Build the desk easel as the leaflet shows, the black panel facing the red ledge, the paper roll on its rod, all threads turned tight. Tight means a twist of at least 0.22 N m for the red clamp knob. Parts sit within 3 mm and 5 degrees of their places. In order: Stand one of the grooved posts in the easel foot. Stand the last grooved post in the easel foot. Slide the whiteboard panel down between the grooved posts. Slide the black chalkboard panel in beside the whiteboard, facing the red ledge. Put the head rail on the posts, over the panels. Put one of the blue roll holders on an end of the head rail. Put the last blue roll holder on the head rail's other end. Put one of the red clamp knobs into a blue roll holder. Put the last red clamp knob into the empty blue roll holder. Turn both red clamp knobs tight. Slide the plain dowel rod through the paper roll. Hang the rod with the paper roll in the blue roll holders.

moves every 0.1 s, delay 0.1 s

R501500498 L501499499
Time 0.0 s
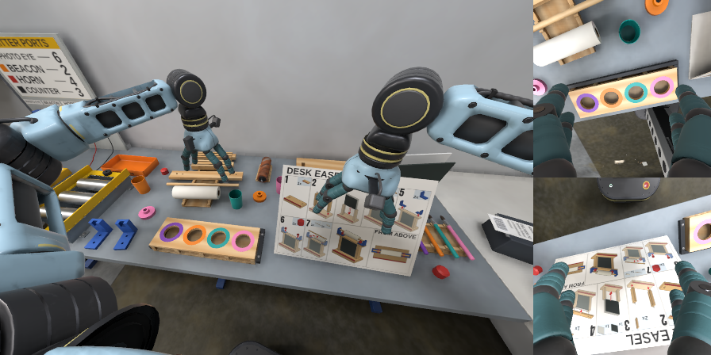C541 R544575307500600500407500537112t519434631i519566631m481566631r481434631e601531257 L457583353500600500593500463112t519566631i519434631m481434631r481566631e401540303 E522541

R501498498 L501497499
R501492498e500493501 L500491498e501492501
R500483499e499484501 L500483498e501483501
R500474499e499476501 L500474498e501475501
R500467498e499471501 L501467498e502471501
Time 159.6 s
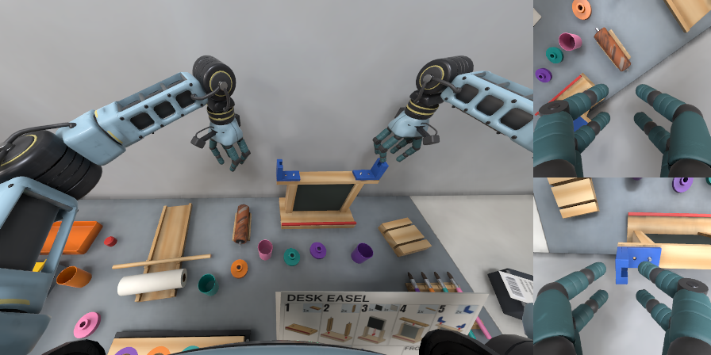C548 R594589353501600502400501496034t518475631i519525631m481524631r481475631e612542277 L471589344500600501425499566028t518522631i519478631m481478631r481522631e413550296 E499548

L418528481499544501500
L418528481499544501500
L419529481499544501500
L420528480499543501500
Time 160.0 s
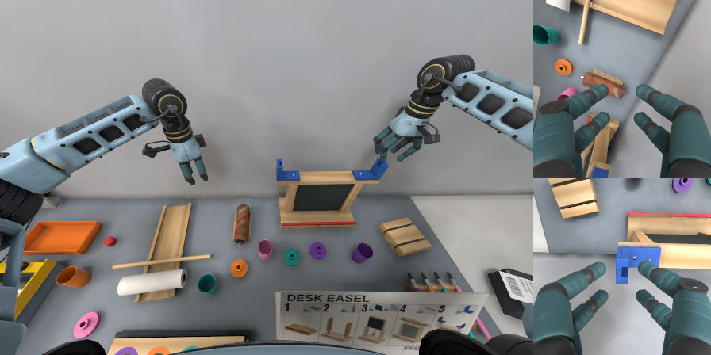C548 R594589353501600501400501496034t518475631i519525631m481524631r481475631e612542277 L446597339500600501465499594028t518522631i519478631m481478631r481522631e394554283 E499548

L420528481500543501500
L420528481500543501500
L420528481500544501500
L421528481500544501500
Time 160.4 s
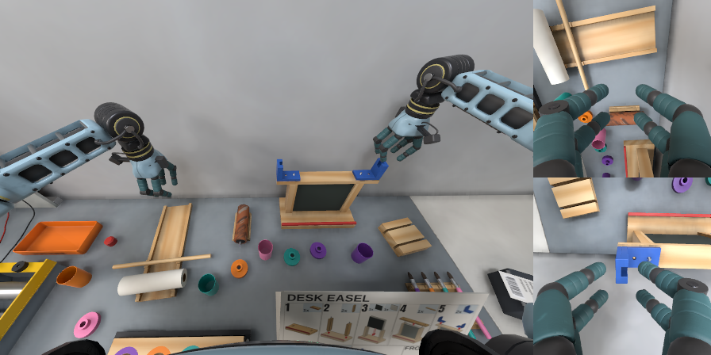C548 R594589353501600501400501496034t518475631i519525631m481524631r481475631e612542277 L423606334500600501505499600028t518522631i519478631m481478631r481522631e381557267 E499548

L421528481500544500500
L421528482500543500500
L422531482500543501500
L424535482500542501500
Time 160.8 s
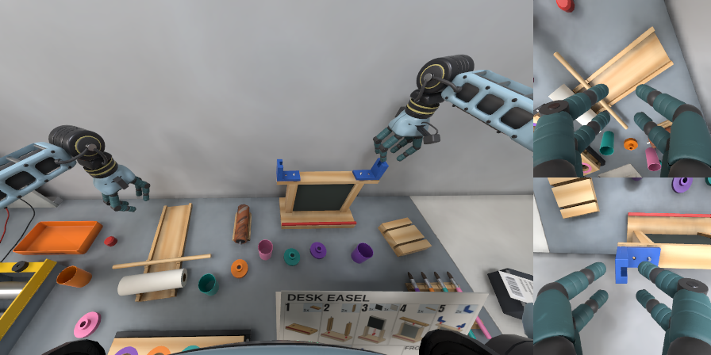C548 R594589353501600502400501496034t518475631i519525631m481524631r481475631e612542277 L395616328501600500556499583028t518522631i519478631m481478631r481522631e376557254 E499548

L427541482500541501500
L429545483501539501500
L432550484501537501500
L437552485501535501500
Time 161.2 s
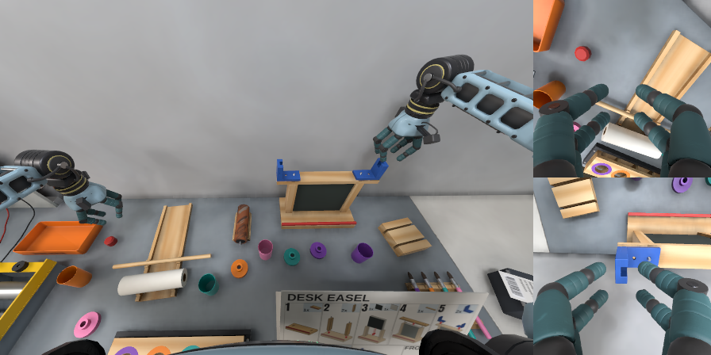C548 R594589353501600502400501496034t518475631i519525631m481524631r481475631e612542278 L374627324501600499584499555028t518522631i519478631m481478631r481522631e374558248 E499548

L447547488501530501500
L459538490501523501500
L475524494501515501500
hold
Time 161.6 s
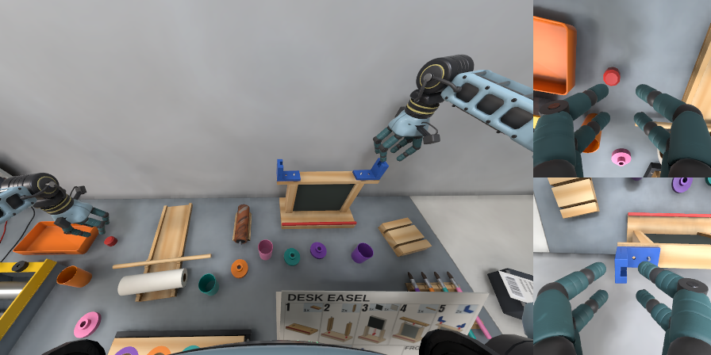C548 R595589353501600502400501496034t518475631i519525631m481524631r481475631e612542277 L353644319501600500598499518028t518522631i519478631m481478631r481522631e376562251 E499548

hold
hold
L501500499500500501500
hold
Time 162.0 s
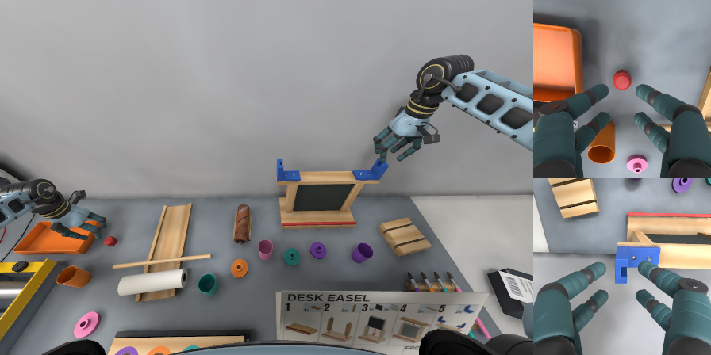C548 R594589353501600502400501496034t518475631i519525631m481524631r481475631e612542277 L349647318501600500599499511028t518522631i519478631m481478631r481522631e376563252 E499548

hold
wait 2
L502499500
R500500498 L503498500
hold
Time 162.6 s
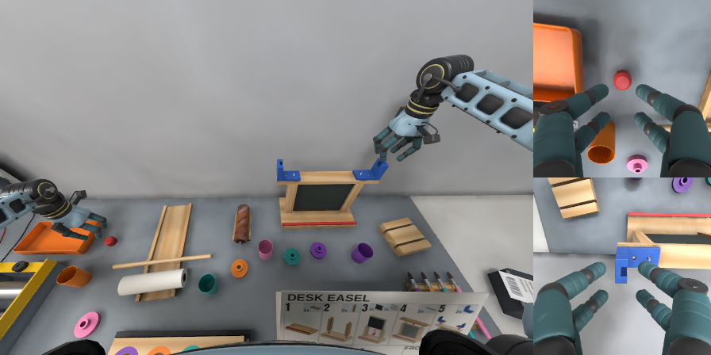C548 R594589353501600502400501496034t518475631i519525631m481524631r481475631e612542278 L349647319500600500599500512028t518522631i519478631m481478631r481522631e376563252 E499548

hold
hold
hold
E511500
E535500
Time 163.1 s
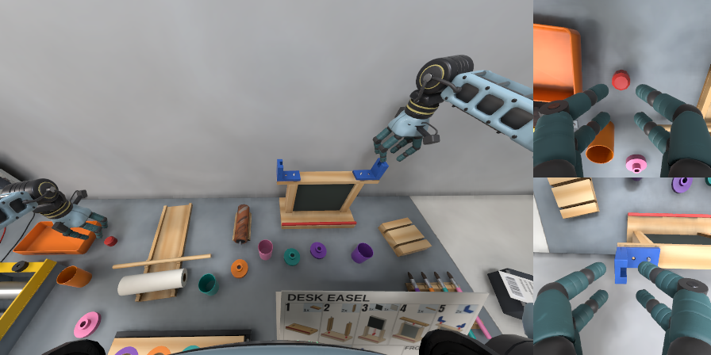C548 R594589353501600502400501496034t518475631i519525631m481524631r481475631e612542277 L350647319500600500599500512028t518522631i519478631m481478631r481522631e376563252 E499548

E564500
E583500
E582500
E558500
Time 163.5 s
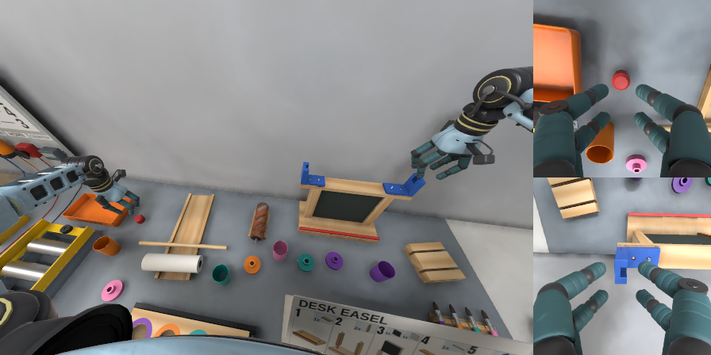C548 R618589329501600501401501517034t518475631i519525631m481524631r481475631e620542252 L373647349500600500599500490028t518522631i519478631m481478631r481522631e384563278 E511548

hold
hold
hold
hold
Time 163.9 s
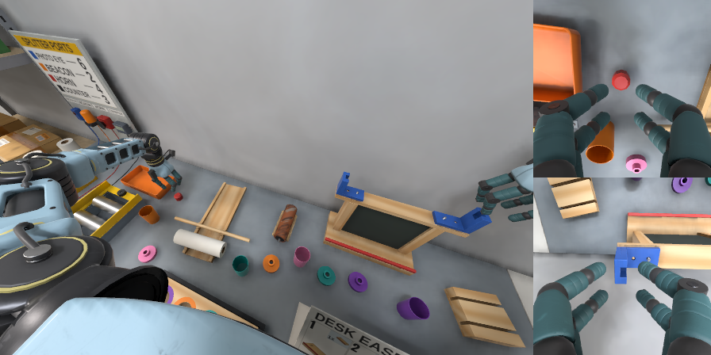C548 R636589305502600501407501536034t518475631i519525631m481524631r481475631e622542229 L398647371500600500596500471028t518522631i519478631m481478631r481522631e395563300 E522548

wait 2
Rt500502500i500498500m500498500r500502500 L500509499
Rt500503499i500493498m500495499r500506499 L500520500e509507508
Rt500502500i500498500m500498500r500502500 L500532500e514512512
Rt500505499i500491498m500491498r500509498 L499539500
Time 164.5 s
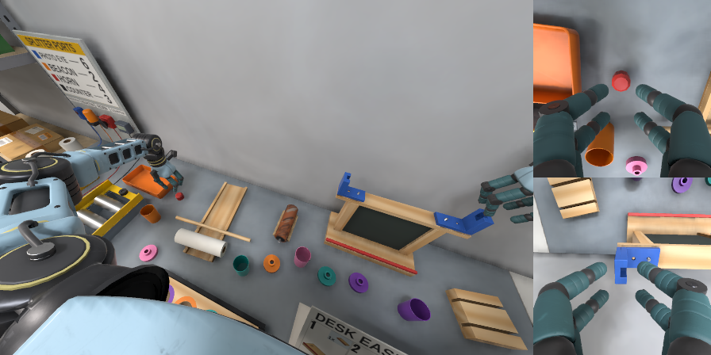C548 R636589304502600501407501537032t518476631i519524631m481524631r481476631e622542228 L399648372500600500595500470028t518522631i519478631m481478631r481522631e397564301 E523548

Rt500499501i500501501m500501501r500499501 L499540500
Rt500499501 L499536499
Ri500504501 L500527499
L500518498
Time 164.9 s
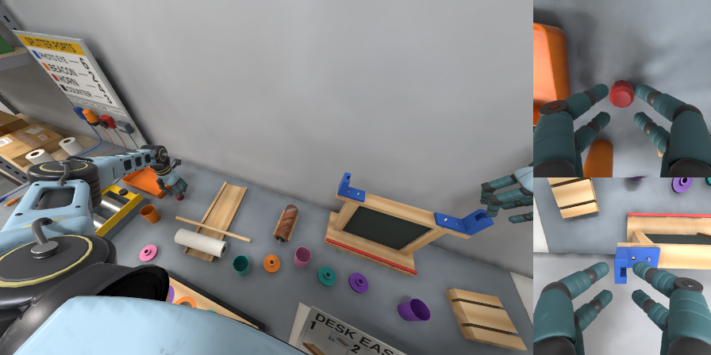C548 R636589304502600501407501537025t518478631i519519630m481519630r481481630e622542228 L399661372500600500595500470028t518522631i519478631m481478631r481522631e402570305 E523548

hold
L500504499
hold
hold
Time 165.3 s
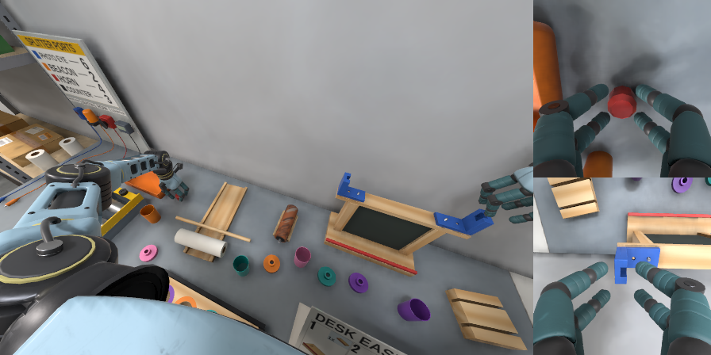C548 R636589304502600501407501537029t518477631i519522631m481522631r481478631e622542228 L399667372500600500595500470028t518522631i519478631m481478631r481522631e404573306 E523548

hold
hold
Lt500494500i500510500m500510500r500490500
hold
Lt500494500i500505500m500505500r500495500
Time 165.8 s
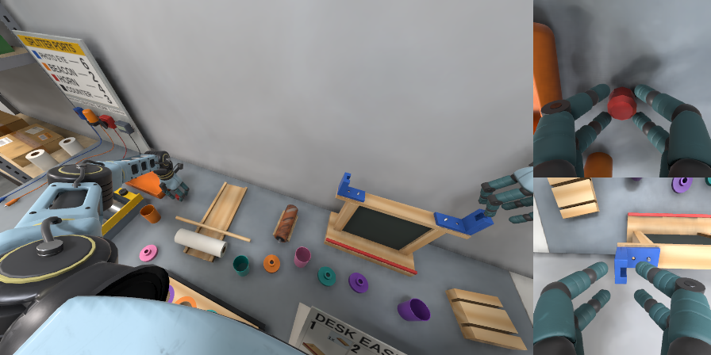C548 R636589304502600501407501537029t518477631i519522631m481522631r481478631e622542228 L399667372500600500595500470021t518519631i519482631m481482631r481518631e405573306 E523548

Lt500494500i500504500m500504500r500496500
Lt500497499i500505498m500505498r500495498
Lt500494497i500513495m500512495r500487495
Lt500493496i500515493m500514494r500486494
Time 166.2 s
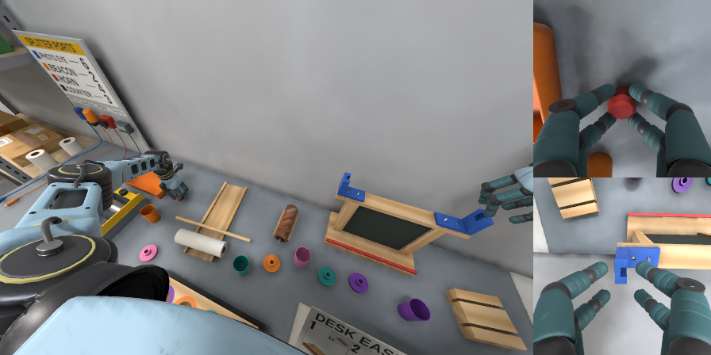C548 R636589304502600501407501537029t518477631i519522631m481522631r481478631e622542228 L399667372500600500595500470014t519515632i519485632m481486631r481514631e405573306 E523548

Lt500493497i500513494
R497499492500497500500 L501497498i500512495m500511496
R491499479500492500500 L501494498m500510496
R484504464500485501500 L500485498
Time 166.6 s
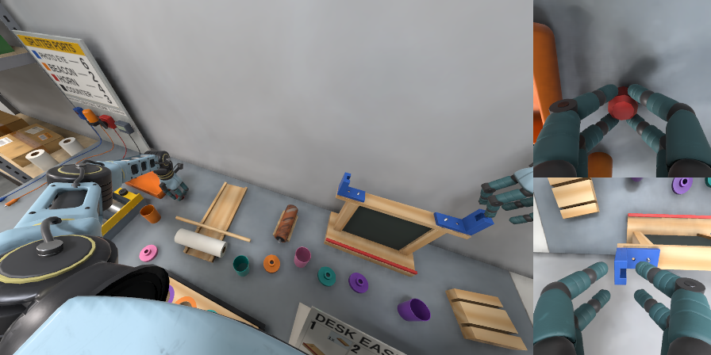C548 R636589303502600501407501536029t518477631i519522631m481522631r481478631e622542227 L399667372500600500595500470009t519514630i519488630m481489630r481513631e405573306 E523548

R478513450500480501500 L500474498
R476527444499478501500 L499462498
R476542446499478501500 L500453498
R479548455499481501500 L500452499i500512495m500511495r500487494
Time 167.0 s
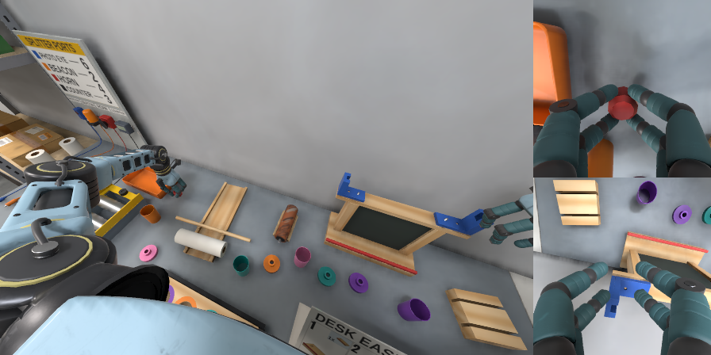C548 R629594288501600501401501515029t518477631i519522631m481522631r481478631e624545214 L399659372500600500595500470009t519514630i519488630m481489630r481513631e401569305 E523548

R484546465499485502500 L500458500t499492497i500514494m500513494r500485493
R489534476499490502500 L500470500t499491496i500516493m500515493r500483492
R494520486 Li500517492r500482492
hold
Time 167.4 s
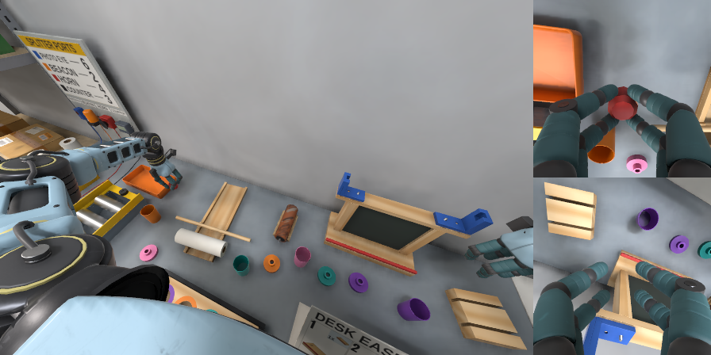C548 R624608278500600501400500499029t518477631i519522631m481522631r481478631e624550202 L399646373500600500595500470009t519513630i519488630m481489630r481512630e396563301 E523548

L500497499m500515493
hold
hold
hold
B498498497
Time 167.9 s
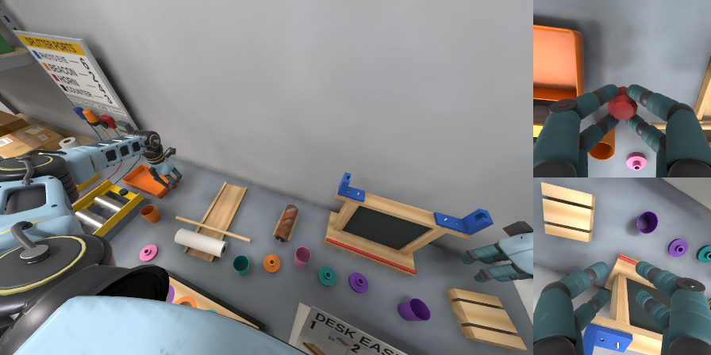C548 R624609277499600500400499498029t518477631i519522631m481522631r481478631e624551200 L399645372500600500595500470008t519513630i519488630m481489630r481512630e396562301 E523548

B491491489
B481481479
B472471468
R504500492501500500500 B465464459
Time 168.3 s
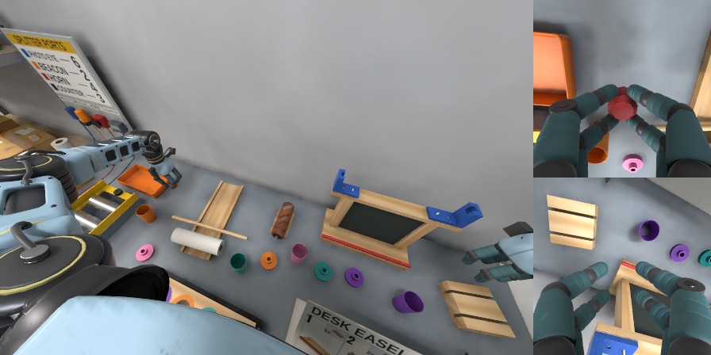C548 R624609276500600499400500498029t518477631i519522631m481522631r481478631e625551197 L400646371500600499595499470008t519513630i519488630m481489630r481512630e397562298 E523548

B460460453
R500500499 B457458451
B457458451
B460461454
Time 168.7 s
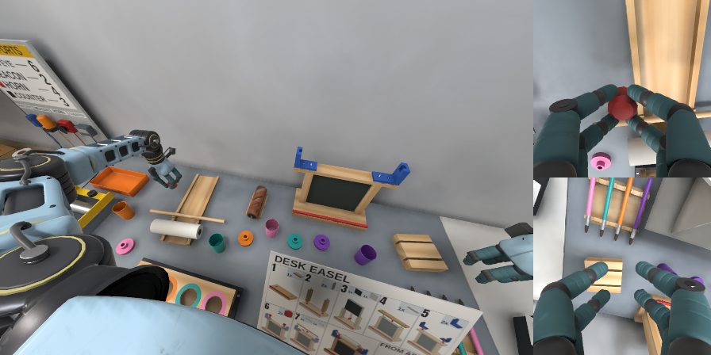C548 R624609277500600500400500498029t518477631i519522631m481522631r481478631e624551194 L399645372500600500595500470008t519513630i519488630m481489630r481512630e398562300 E523548

B465466460
B472473468
B481481477
B491490489
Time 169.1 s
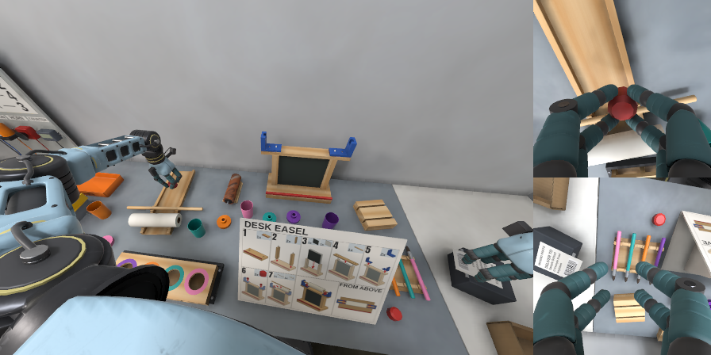C548 R623610278499600501400500498029t518477631i519522631m481522631r481478631e623551202 L399644373500600500595500470008t519513630i519488630m481489630r481512630e395563303 E523548

hold
hold
hold
hold
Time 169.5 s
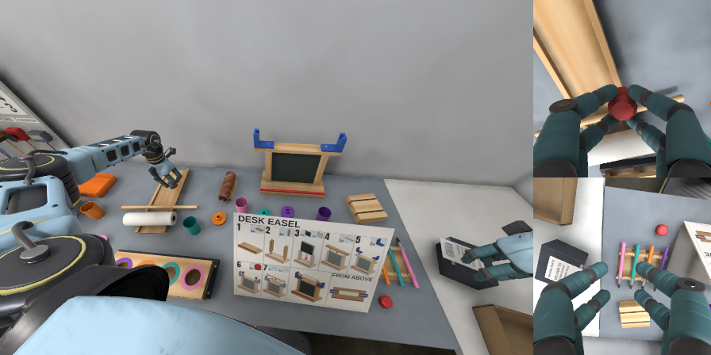C548 R623609277500600500400500498029t518477631i519522631m481522631r481478631e624551201 L399645373500600500595500470008t519513630i519488630m481489630r481512630e396562301 E523548

hold
hold
hold
R500500500
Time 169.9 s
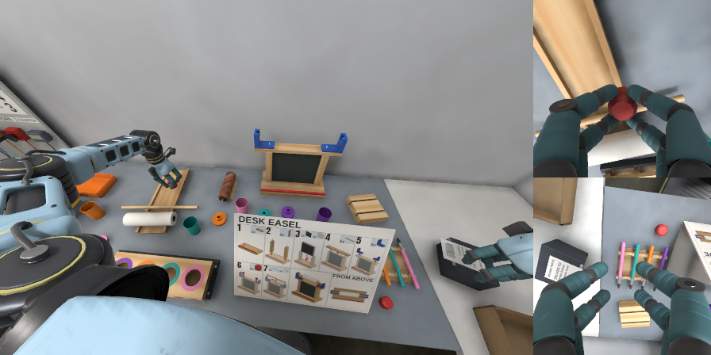C548 R623609277500600500400500498029t518477631i519522631m481522631r481478631e624551201 L399645373500600500595500470008t519513630i519488630m481489630r481512630e396562301 E523548

hold
hold
hold
R492510496
